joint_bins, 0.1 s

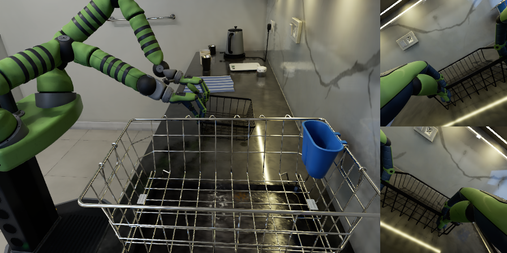R joints -76 99 -74 97 148 17 -74, 733 90 78, 43 1 -90, 90 0 43, 0, tips 15 35 146, 22 41 144, 5 40 143. L joints 11 41 0 114 -5 -39 -17, 734 276 76, 44 -6 -90, -90 -1 -44, 0, tips 16 -36 146, 23 -42 143, 6 -39 143. Torso joints 533. Camera 856 -880 574, -15 87 -47, 99 14 -5

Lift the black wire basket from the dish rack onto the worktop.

128 130 127 128 128 129 129 0 128 128 128 128 128 128 128 128 128 129 129 128 128 127 127 128 0 128 128 128 128 128 128 128 128 128 128
